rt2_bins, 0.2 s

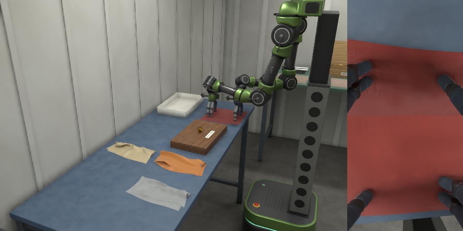R 342 71 877, 0 -1 -100, -1 -100 1, 90, tips 0 -54 146, 12 53 147, -12 53 147. L 515 68 877, -1 1 -100, -1 -100 -1, 90, tips 0 54 146, 12 -53 146, -12 -53 147. Base. Camera -110 2044 1690, 39 -84 -38, -91 -42 -1

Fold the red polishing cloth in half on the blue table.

0 128 128 128 128 128 128 84 128 132 128 128 125 128 128 125 128 128 128 128 128 128 128 84 128 125 127 128 133 128 128 131 127 128 128 128
